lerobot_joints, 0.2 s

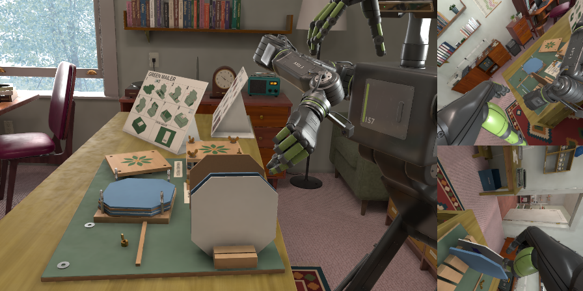R joints 109 2 -102 91 51 -61 25, 546 124 216, 66 -28 -69, 40 92 1, 2, tips 15 34 124, 16 60 126, 6 43 74, -10 40 66, -21 39 59. L joints 114 41 -56 83 96 -105 14, 460 204 460, 0 0 -100, -83 56 0, 96, tips 15 12 123, 21 -106 124, 4 -106 125, -13 -107 122, -28 -104 102. Torso joints 396. Base. Camera 998 764 508, -43 -85 -31, -90 44 2
{"right_j1.pos": 109.2, "right_j2.pos": 1.8, "right_j3.pos": -102.3, "right_j4.pos": 91.4, "right_j5.pos": 51.0, "right_j6.pos": -60.7, "right_j7.pos": 25.3, "right_grip.pos": 2, "right_thumb_x.pos": 15.4, "right_thumb_y.pos": 34.3, "right_thumb_z.pos": 123.9, "right_index_x.pos": 16.3, "right_index_y.pos": 59.7, "right_index_z.pos": 125.9, "right_middle_x.pos": 6.1, "right_middle_y.pos": 43.2, "right_middle_z.pos": 74.3, "right_ring_x.pos": -9.7, "right_ring_y.pos": 40.1, "right_ring_z.pos": 65.9, "right_little_x.pos": -21.5, "right_little_y.pos": 38.8, "right_little_z.pos": 59.5, "left_j1.pos": 114.4, "left_j2.pos": 40.9, "left_j3.pos": -56.0, "left_j4.pos": 82.6, "left_j5.pos": 95.6, "left_j6.pos": -105.0, "left_j7.pos": 14.5, "left_grip.pos": 100, "left_thumb_x.pos": 15.0, "left_thumb_y.pos": 12.0, "left_thumb_z.pos": 123.1, "left_index_x.pos": 21.1, "left_index_y.pos": -105.6, "left_index_z.pos": 124.2, "left_middle_x.pos": 4.0, "left_middle_y.pos": -106.2, "left_middle_z.pos": 125.3, "left_ring_x.pos": -12.5, "left_ring_y.pos": -106.9, "left_ring_z.pos": 121.5, "left_little_x.pos": -28.1, "left_little_y.pos": -104.4, "left_little_z.pos": 102.2, "t1.pos": 395.9, "forward.pos": 0.0, "left.pos": 0.0, "turn_left.pos": 0.0}

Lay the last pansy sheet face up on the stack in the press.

{"right_j1.pos": 108.2, "right_j2.pos": 2.1, "right_j3.pos": -102.9, "right_j4.pos": 90.5, "right_j5.pos": 50.1, "right_j6.pos": -59.7, "right_j7.pos": 24.9, "right_grip.pos": 2, "right_thumb_x.pos": 15.6, "right_thumb_y.pos": 34.2, "right_thumb_z.pos": 123.9, "right_index_x.pos": 17.0, "right_index_y.pos": 59.4, "right_index_z.pos": 125.9, "right_middle_x.pos": 6.1, "right_middle_y.pos": 43.3, "right_middle_z.pos": 73.6, "right_ring_x.pos": -9.7, "right_ring_y.pos": 40.1, "right_ring_z.pos": 65.5, "right_little_x.pos": -20.7, "right_little_y.pos": 39.5, "right_little_z.pos": 59.7, "left_j1.pos": 114.4, "left_j2.pos": 40.9, "left_j3.pos": -56.1, "left_j4.pos": 82.5, "left_j5.pos": 95.5, "left_j6.pos": -104.9, "left_j7.pos": 14.5, "left_grip.pos": 100, "left_thumb_x.pos": 15.0, "left_thumb_y.pos": 11.9, "left_thumb_z.pos": 123.1, "left_index_x.pos": 21.1, "left_index_y.pos": -105.6, "left_index_z.pos": 124.2, "left_middle_x.pos": 4.0, "left_middle_y.pos": -106.2, "left_middle_z.pos": 125.3, "left_ring_x.pos": -12.6, "left_ring_y.pos": -106.9, "left_ring_z.pos": 121.5, "left_little_x.pos": -28.2, "left_little_y.pos": -104.3, "left_little_z.pos": 102.2, "t1.pos": 395.9, "forward.pos": 0.1, "left.pos": 0.0, "turn_left.pos": 0.0}
